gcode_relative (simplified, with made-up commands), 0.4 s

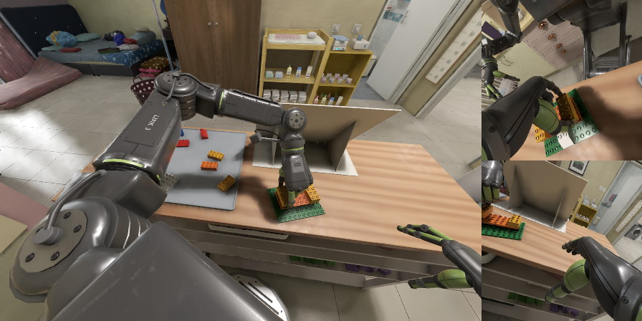R 392 -243 71, 15 39 -91, 91 31 28, 96, tips 15 -12 123, 21 106 124, 4 106 125, -13 107 122, -28 104 102. L 389 73 68, 0 0 -100, 72 69 0, 38, tips 15 -10 124, 16 -82 126, 7 -45 63, -10 -43 56, -22 -42 51. Base. Head 33 47. Camera 89 42 508, 57 38 -73, 55 -84 0

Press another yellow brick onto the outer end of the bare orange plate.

T1 G91 G1 X-0.2 Y0.4 Z0.2
T2 G91 G1 X-0.1 Y-0.4 Z-3.0 A0.0 B0.0 C0.0 S22.9
T2 M100 (thumb) 0.0 -2.4 -1.0
T2 M100 (index) 0.1 2.4 -1.2
